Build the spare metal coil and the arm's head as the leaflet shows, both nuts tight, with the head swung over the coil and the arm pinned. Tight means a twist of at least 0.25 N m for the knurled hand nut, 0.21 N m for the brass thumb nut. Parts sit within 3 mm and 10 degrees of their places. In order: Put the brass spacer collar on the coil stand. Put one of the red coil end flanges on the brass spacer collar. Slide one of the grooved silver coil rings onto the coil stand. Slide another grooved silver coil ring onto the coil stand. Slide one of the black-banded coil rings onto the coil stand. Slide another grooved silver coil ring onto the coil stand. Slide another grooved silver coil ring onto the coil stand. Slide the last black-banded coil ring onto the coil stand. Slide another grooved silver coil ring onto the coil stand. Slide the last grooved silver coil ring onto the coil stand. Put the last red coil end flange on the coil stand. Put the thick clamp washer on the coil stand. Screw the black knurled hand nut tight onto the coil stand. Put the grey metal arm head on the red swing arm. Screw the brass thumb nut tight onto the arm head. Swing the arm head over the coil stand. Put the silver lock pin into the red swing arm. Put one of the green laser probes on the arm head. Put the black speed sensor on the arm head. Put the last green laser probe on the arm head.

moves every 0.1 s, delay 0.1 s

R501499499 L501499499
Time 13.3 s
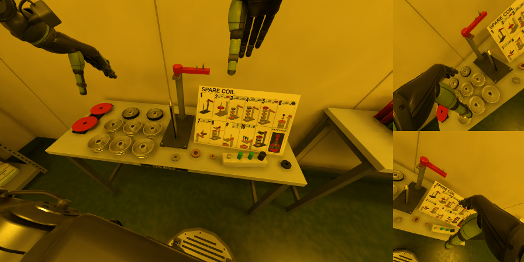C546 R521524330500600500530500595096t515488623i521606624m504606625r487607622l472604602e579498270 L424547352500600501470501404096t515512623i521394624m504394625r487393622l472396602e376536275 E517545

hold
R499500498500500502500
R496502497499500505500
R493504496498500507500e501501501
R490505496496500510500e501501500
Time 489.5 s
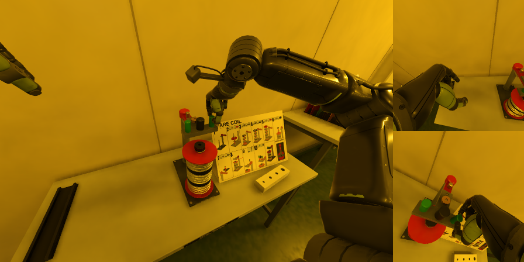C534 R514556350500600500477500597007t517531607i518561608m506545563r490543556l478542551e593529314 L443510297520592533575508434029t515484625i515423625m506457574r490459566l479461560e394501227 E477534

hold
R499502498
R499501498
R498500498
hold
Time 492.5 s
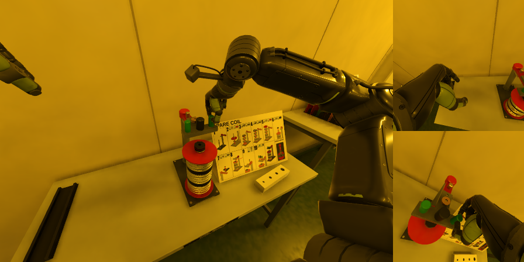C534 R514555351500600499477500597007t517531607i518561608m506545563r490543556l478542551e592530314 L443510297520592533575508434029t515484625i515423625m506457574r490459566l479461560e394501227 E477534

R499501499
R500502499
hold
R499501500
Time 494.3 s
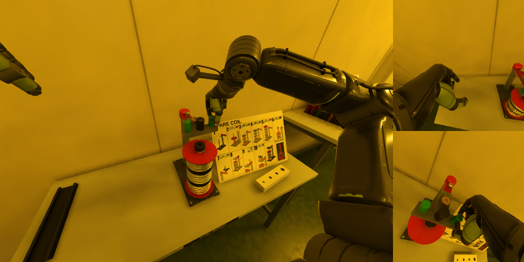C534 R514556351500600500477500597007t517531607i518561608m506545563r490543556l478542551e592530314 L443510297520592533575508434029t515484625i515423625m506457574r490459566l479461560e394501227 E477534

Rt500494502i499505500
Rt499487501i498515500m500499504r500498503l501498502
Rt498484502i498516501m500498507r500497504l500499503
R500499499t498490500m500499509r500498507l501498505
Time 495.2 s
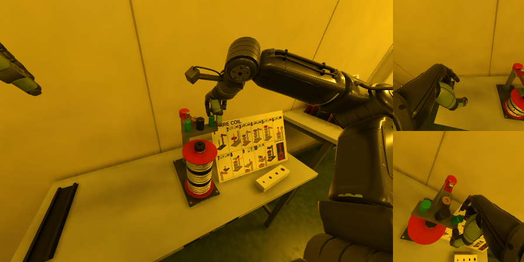C534 R514556351500600500477500597032t515514608i516580609m506544574r490540564l478540557e592530314 L443510297520592533575508434029t515484625i515423625m506457574r490459566l479461560e394501227 E477534

R500489499l501500502
R502478499
R514472500
R530470502l500499501
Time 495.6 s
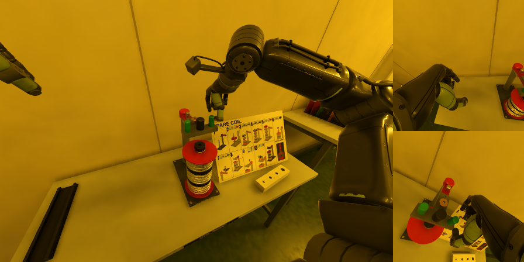C534 R516549351500600500477500597032t515514608i516580609m506543574r490540566l479540559e593528313 L443510297520592533575508434029t515484625i515423625m506457574r490459566l479461560e395501227 E477534

R542474503
R546480503
R538486502
R526491501
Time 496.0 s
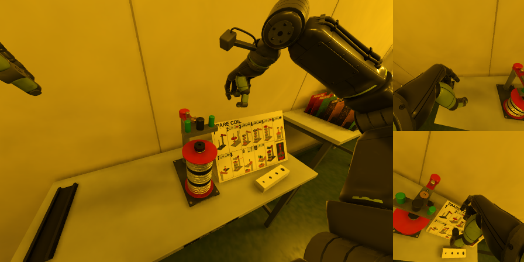C534 R533540353499600499477500597032t515514608i516580609m506543574r490540566l478539560e600531309 L443510297520592533575508434029t515484625i515423625m506457574r490459566l479461560e394501227 E477534

R513495500e507501493
hold
hold
hold
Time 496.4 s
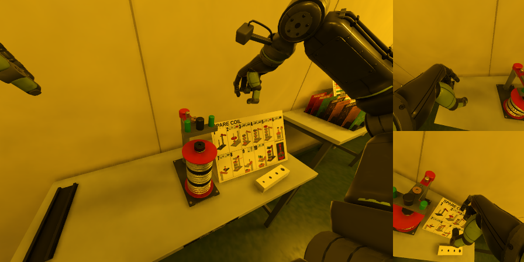C534 R538538353499600500477500597032t515514608i516580609m506543574r490540566l478539560e603532306 L443510297520592533575508434029t515484625i515423625m506457574r490459566l479461560e394501227 E477534

hold
hold
hold
hold
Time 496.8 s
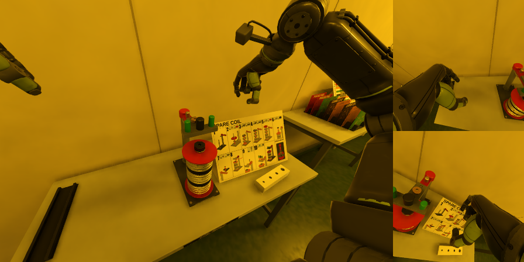C534 R538539353500600499477500597032t515514608i516580609m506543574r490540566l478539560e603532306 L443510297520592533575508434029t515484625i515423625m506457574r490459566l479461560e394501227 E477534

hold
hold
hold
hold
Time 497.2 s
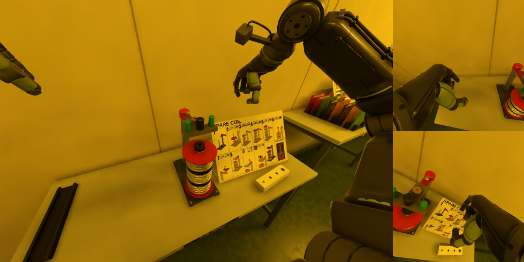C534 R538539353500600499477500597032t515514608i516580609m506543574r490540566l478539560e603532306 L443510297520592533575508434029t515484625i515423625m506457574r490459566l479461560e394501227 E477534

done
